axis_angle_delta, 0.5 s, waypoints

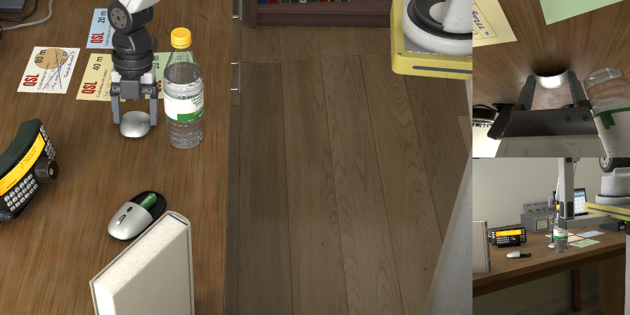R 594 -31 18, -1 20 -98, -100 -6 0, 53. Camera 299 978 907, 8 -72 -69, -99 -13 1

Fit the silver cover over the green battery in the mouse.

position: 0.1 0.3 3.3; rotation: 0.00 -0.01 1.00 15.9; gripper: 4.9
